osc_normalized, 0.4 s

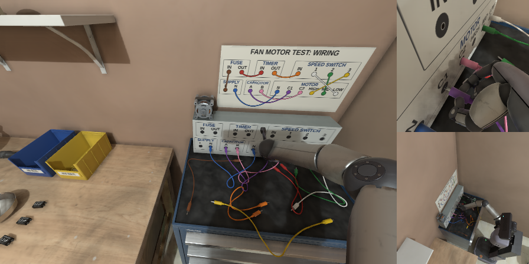R 666 -261 1001, 61 22 -76, 4 -97 -25, 1, tips 13 29 90, 15 48 92, 5 38 52, -8 36 47. Base. Head 6 38. Camera 135 6 1529, 79 8 -61, 10 -100 0

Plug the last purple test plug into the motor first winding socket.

[0.010, -0.006, -0.002, -0.230, -0.002, 0.002, 1.00, 0.000, 0.000, 0.000, 0.000, 0.000, 0.000, 0.000, 0.000, 0.000, 0.000, 0.000, 0.000, 0.000, 0.000, 0.000, 0.000, 0.000]
